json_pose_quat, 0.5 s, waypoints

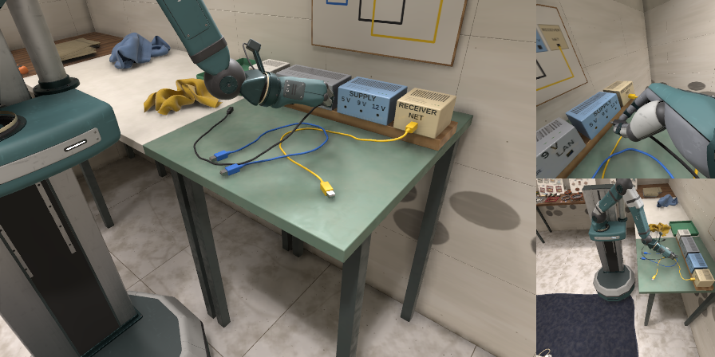R 342 560 104, -14 81 -56, 97 23 9, 1, tips 16 35 125, 16 58 125, 7 44 65. Base. Camera 776 -61 417, -59 58 -56, 74 67 -7
{"arm": {"position": [0.342, 0.560, 0.104], "rotation": [0.340, -0.532, -0.707, -0.320], "gripper": 0.001, "thumb": [0.016, 0.035, 0.125], "index": [0.016, 0.058, 0.125], "middle": [0.007, 0.044, 0.065]}, "base": [0.000, 0.000, 0.000]}

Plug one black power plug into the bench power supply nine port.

{"arm": {"position": [0.341, 0.560, 0.104], "rotation": [0.339, -0.531, -0.707, -0.321], "gripper": 0.000, "thumb": [0.017, 0.041, 0.123], "index": [0.017, 0.052, 0.124]}, "base": [0.027, 0.000, 0.004]}
